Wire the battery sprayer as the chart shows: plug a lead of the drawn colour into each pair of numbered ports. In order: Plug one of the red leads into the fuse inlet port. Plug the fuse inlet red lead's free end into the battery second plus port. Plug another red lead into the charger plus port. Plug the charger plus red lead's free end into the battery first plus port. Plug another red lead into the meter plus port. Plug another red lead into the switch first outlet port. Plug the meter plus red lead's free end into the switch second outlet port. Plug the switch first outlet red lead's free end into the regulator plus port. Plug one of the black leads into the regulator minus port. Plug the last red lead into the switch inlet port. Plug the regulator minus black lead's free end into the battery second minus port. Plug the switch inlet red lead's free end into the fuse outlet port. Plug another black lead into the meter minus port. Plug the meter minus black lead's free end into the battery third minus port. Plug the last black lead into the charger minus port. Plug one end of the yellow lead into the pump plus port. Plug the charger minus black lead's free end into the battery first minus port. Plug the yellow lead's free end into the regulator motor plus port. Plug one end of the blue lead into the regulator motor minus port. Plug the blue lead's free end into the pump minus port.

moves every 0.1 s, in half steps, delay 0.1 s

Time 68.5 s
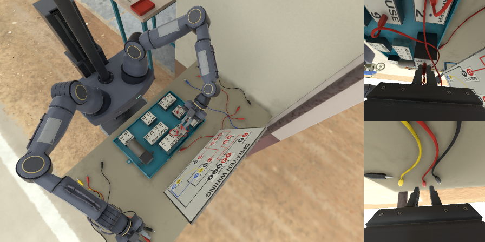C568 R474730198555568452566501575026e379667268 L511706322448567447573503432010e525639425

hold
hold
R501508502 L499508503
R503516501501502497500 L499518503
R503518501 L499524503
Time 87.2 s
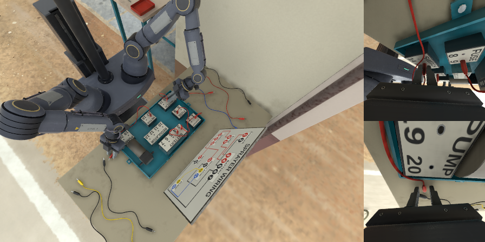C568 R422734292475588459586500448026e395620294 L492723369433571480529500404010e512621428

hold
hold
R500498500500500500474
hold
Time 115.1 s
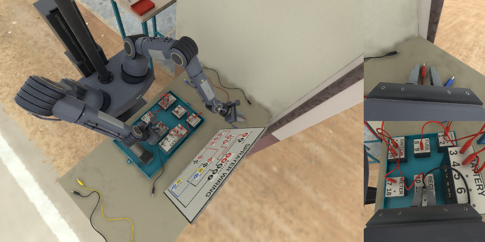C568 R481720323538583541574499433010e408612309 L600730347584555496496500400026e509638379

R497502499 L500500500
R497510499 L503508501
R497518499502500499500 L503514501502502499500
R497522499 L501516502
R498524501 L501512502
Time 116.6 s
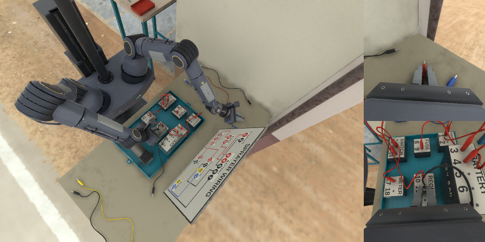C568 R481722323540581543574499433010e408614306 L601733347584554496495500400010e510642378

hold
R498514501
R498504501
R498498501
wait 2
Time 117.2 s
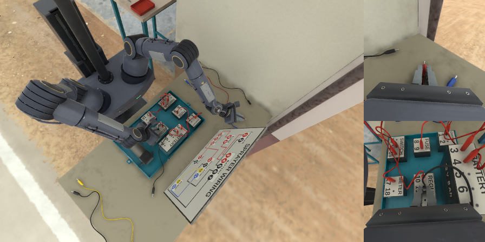C568 R481722323538582542574500433010e409613308 L601733347584554496495501400010e510641378

R498498501500500500510
R498498501500500500507
hold
hold
hold
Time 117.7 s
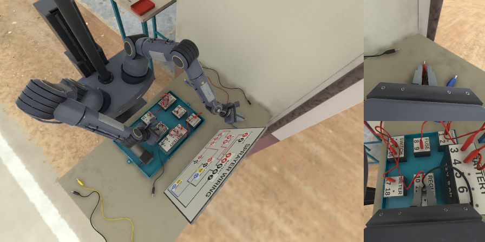C568 R481722323538582542574500433017e409613308 L601733347584554496495500400010e510641378

hold
R498496501 L498496501
R495482498 L498482501
R492464493498498501500 L498462504498500501500
R487444489494496506500 L492438509498500504500
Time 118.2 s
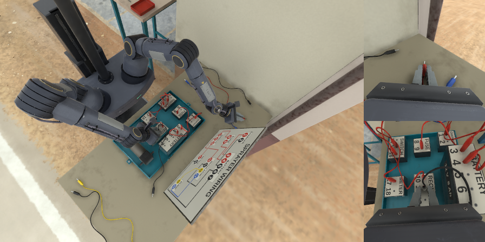C568 R480719323538583542574500433017e406611309 L601731347584554496495500400010e509638379

R485430486489492509500 L486418515499500507500
R483422482481488515500 L479406523500500512500
R479418475477484520500 L476400530502500515500
R474422466472482520500 L472400532502500515500
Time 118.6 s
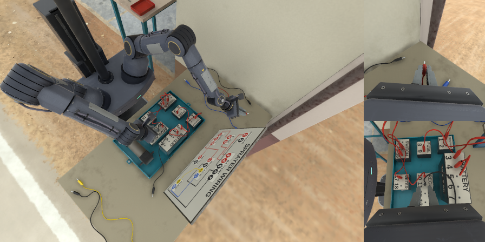C568 R477705319528589535578500438017e400604319 L598714351580559496495499400010e504624390

R469432453472482520509 L470400533501500513500
R462450441471482518500e492492523 L471400535501500513500
R456466431470482519500 L470398536501500513500
R454478427469482518500 L470398536501500513500
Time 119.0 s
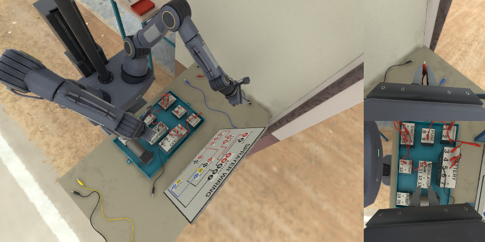C568 R470692308512598519586500449017e397602324 L592693358574567496495499400010e498612408

R452488424470482517500 L470400536502500512500
R452494424469482515500 L470404536502500512500
R451496425468484513500 L470402536501500513500
R451498425468482513500 L469400538501500513500
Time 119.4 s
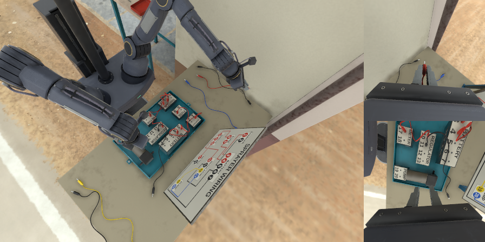C568 R460689292499600497592500461026e395601325 L586672365567574496495499400010e491606422

R451500425467482511500 L467402539501500511500
R453502425466482510500 L468402537500500509500
R453504425466482510500 L466400538500500509500
R455520429466484510500 L467400539500500509500
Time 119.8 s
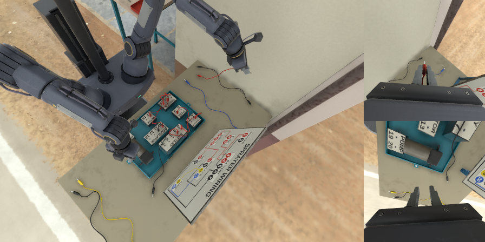C568 R450690276493596473596500473026e391601325 L580651373561579496495499400010e485603430

R459538436465484508500 L465400540501500506500
R469560453466482505500e529502507 L464406541501498506500
R479574466466482505500 L461410545500498509500
R484578475466484505500 L455442546500498521500
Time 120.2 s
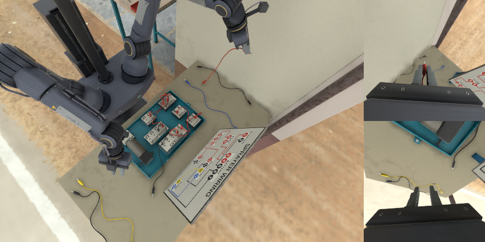C568 R443700263492586449599500485026e397601326 L572630382557582497495499400010e481602434

R485572478470486503500 L449480545501496530500
R487560485479488500500 L452522536502494536500
R491540492488492500500 L456554525503492537500
R495520496 L455576514501492538500
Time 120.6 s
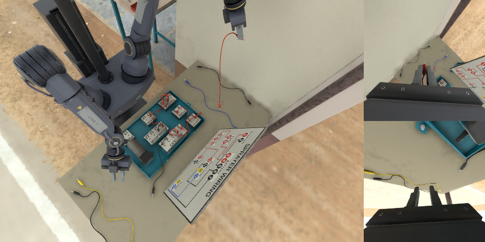C568 R440714259496575434600500495026e412605328 L562629390538593499498499400010e482602435

L450586505500492537500
L440590499499490535500
L433592492499490535500
L429590487498490533500
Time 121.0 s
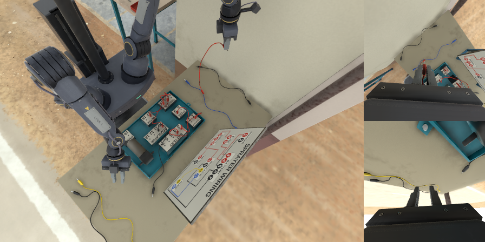C568 R440715258497574433600500495026e414605328 L551647391512599500505500400010e482602436

L427588484497490531500
L423584482496490530500
L425582481495490528500
L425582478495490528500
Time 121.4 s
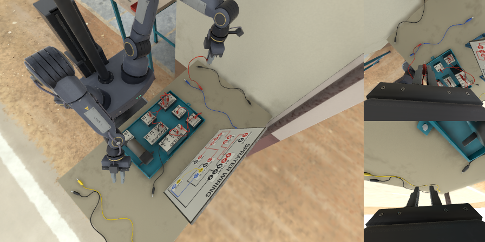C568 R440715258497574433600500495026e414605328 L536666387490599498512500401010e481602437

L424582479495490528500
L424582479495490528500
L424582479494490526500
L426580480494490526500
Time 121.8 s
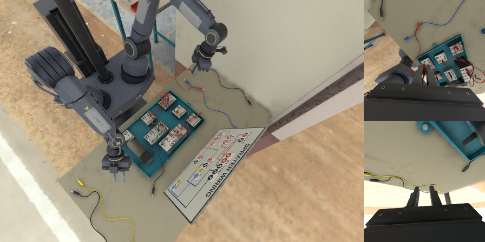C568 R440715258497574433600500495026e414605328 L521684382470595494520500402010e483603435

L426580480494490526500
L426582480493490525500
L432582481492490523500
L446578487495494516500
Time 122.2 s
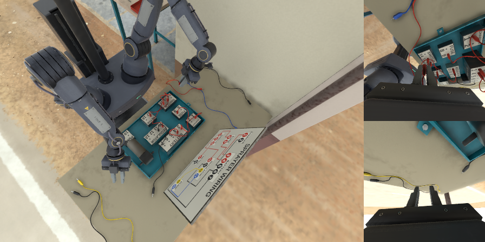C568 R440715258497574433600500495026e414605328 L505702378453587487527500404010e490605431

L462574489496496509500
L475558493
L485542497
L493522499
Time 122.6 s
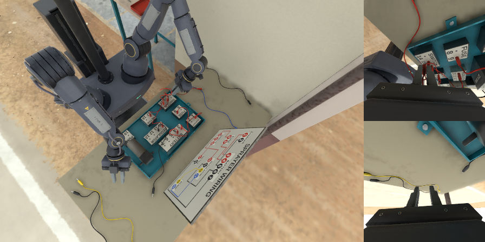C568 R440715258497574433600500495026e414605328 L498716376448584483530499405010e497609426

hold
hold
hold
R511502499 L500498500501500502500
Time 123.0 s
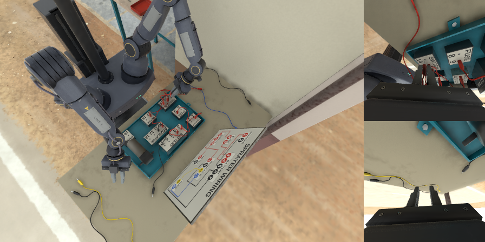C568 R440715258497574433600500495026e414605328 L498718375448584483530499404010e497609426

R528506496502498499500 L500500500502500503500
R548512491 L501504502
R562516488503498498500 L499506503
R574518485506496499500 L498508501
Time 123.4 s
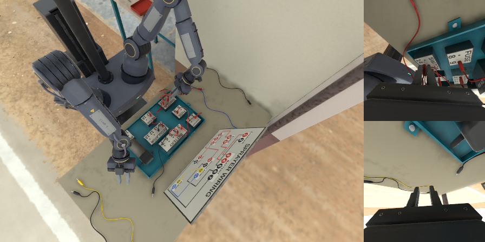C568 R450718257498575434600500496026e419609326 L498719376447583484530501404010e498610425

R583520485506496499500 L497508499
R590522484507496501500 L498510501
R590524484507496501500 L498510501
R578526484506496499500
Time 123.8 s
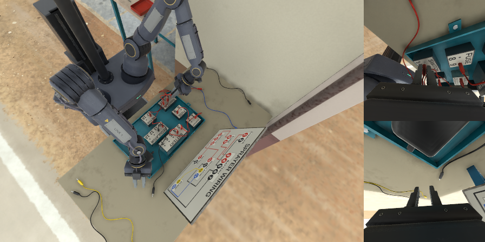C568 R468723253499579438600501499026e428617320 L498721375447583484530500405010e500611424

R563528485505496497500
R539530487
R516528491502498499500
R504518495
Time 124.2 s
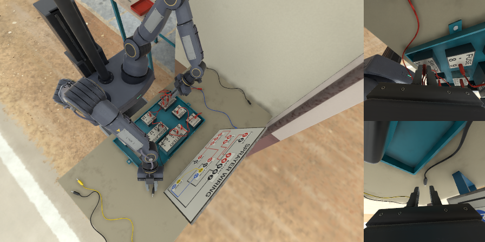C568 R477729250501580441600500501026e433624315 L498721375447583484530501404010e500611424

hold
hold
hold
hold
R500510500494508501500 L498510501
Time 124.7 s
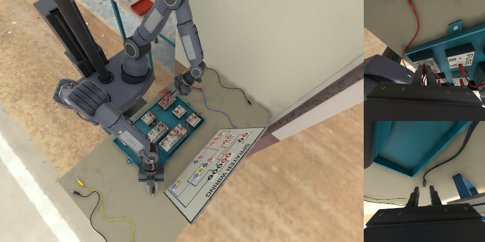C568 R477730250501580441600500501026e434624315 L498721375447583484530500405010e500611424

R499520498491516500500 L499518503
R502520499493512499500 L499524503
R499512498 L498524501
R498506501 L498520501501500497500
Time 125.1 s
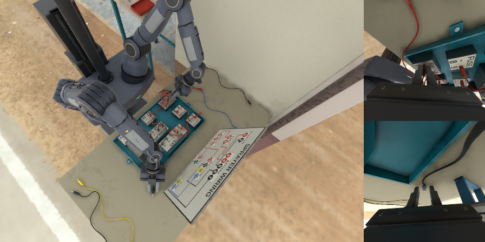C568 R478734250496578437600500494026e439628317 L498723375446582483529500404010e502612423

hold
hold
R500498500500500500474
hold
hold
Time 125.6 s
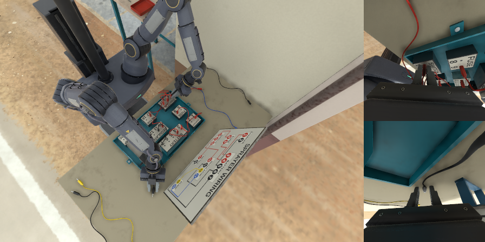C568 R478734250496578437600500494026e440629317 L498723375445582483529500404010e502613423

R498498501
hold
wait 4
L498510501
L498500501
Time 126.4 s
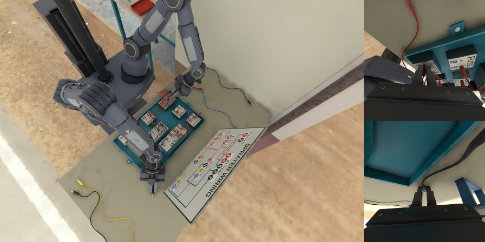C568 R478734250496578437600500494010e440629317 L498723375445582483529500404010e502613423

L498498501
hold
hold
L501498502500500500510
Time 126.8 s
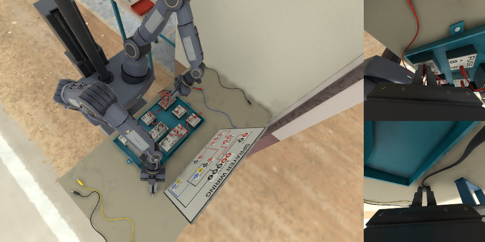C568 R478734250496578437600500494010e439628317 L498723375447583484530500405010e501612423

L501498502500500500507
hold
L498498501
R499492503501500502500 L500490500
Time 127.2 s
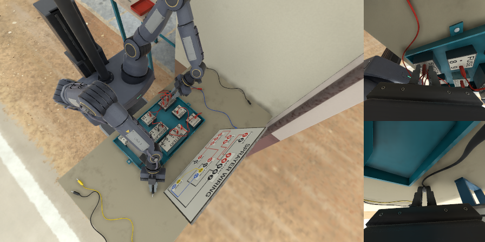C568 R478734250496578437600500494010e439628317 L498723376447583484530500405017e501612424

R498476505503500501500 L504476502
R500458512511502499500 L509460504502502495500
R502442520522502499500 L512446505503502489500
R505434525531504498500 L512442505505502481500
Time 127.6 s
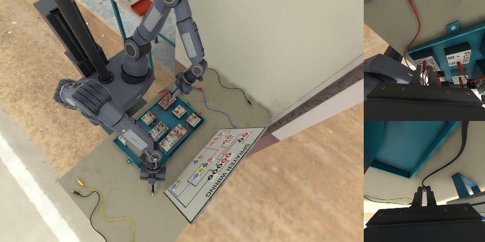C568 R478726252495582444600501493010e432623314 L500715376450585485529500404017e496608427

R507434528535504496500 L513444507508502473500
R510436534536504495500 L517450509509502467500
R510438538537504497500 L520456514510504465500
R513444543537504497500 L524470523510504465509
